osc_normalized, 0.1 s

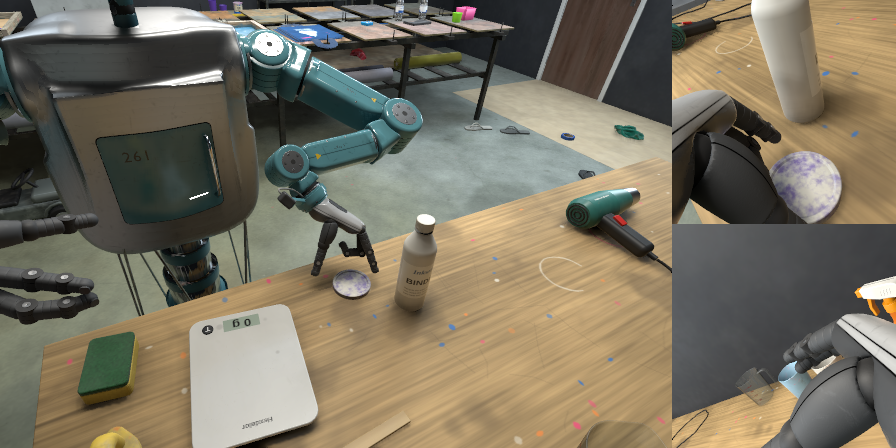R 496 -101 1162, 4 98 -18, 100 -4 0, 96, tips 15 -12 123, 21 106 124, 4 106 125. L 407 262 919, 41 -15 -90, -35 -94 0, 69, tips 15 11 124, 16 -104 124, 6 -44 74. Camera 875 -9 1433, -71 37 -60, 44 90 3

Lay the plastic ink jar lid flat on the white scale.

[0.000, 0.000, 0.000, 0.000, 0.000, 0.000, -1.00, 0.000, 0.000, 0.000, 0.000, 0.000, 0.000, 0.000, 0.000, 0.000, 0.008, 0.006, -0.014, 0.000, 0.000, 0.000, -0.43, 0.000, 0.000, 0.000, 0.000, 0.000, 0.000, 0.000, 0.000, 0.000]
